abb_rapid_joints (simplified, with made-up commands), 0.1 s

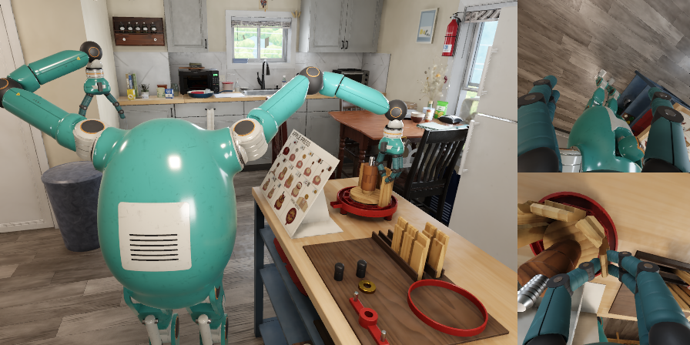R joints 131 65 109 83 52 69 -140, 148 -722 167, -2 -1 -100, -87 -49 2, 4, tips 0 -10 145, 12 10 147, -12 11 146. L joints 123 98 -73 115 -55 110 0, 323 324 338, 0 0 -100, 64 -77 0, 126, tips 0 75 145, 12 -74 147, -12 -74 147. Torso joints 467. Base. Camera -942 -246 605, 93 -2 -36, -2 -100 1
T_ROB_R: MoveAbsJ [131.1,65.0,108.8,83.3,52.5,68.8,-140.3], v10, fine, tool0;
T_ROB_R: g_MoveTo 3.6;
T_ROB_R: Set_thumb [0.0,-10.4,144.8];
T_ROB_R: Set_index [11.5,9.9,146.6];
T_ROB_R: Set_middle [-11.5,10.6,146.0];
T_ROB_L: MoveAbsJ [123.4,98.5,-72.7,115.2,-55.0,110.1,0.1], v10, fine, tool0;
T_ROB_L: g_MoveTo 126.1;
T_ROB_L: Set_thumb [0.0,75.1,145.4];
T_ROB_L: Set_index [11.5,-74.0,146.6];
T_ROB_L: Set_middle [-11.5,-74.0,146.6];
Set_torso [467.3];
Set_base [0.0,0.0,0.0];

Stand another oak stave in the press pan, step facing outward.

T_ROB_R: MoveAbsJ [130.9,65.2,109.1,83.2,52.5,68.6,-140.3], v20, fine, tool0;
T_ROB_R: g_MoveTo 0.0;
T_ROB_R: Set_thumb [0.0,10.6,133.8];
T_ROB_R: Set_index [11.5,-8.1,137.6];
T_ROB_R: Set_middle [-11.5,-5.4,137.9];
T_ROB_L: MoveAbsJ [123.4,98.5,-72.7,115.2,-55.0,110.1,0.2], v10, fine, tool0;
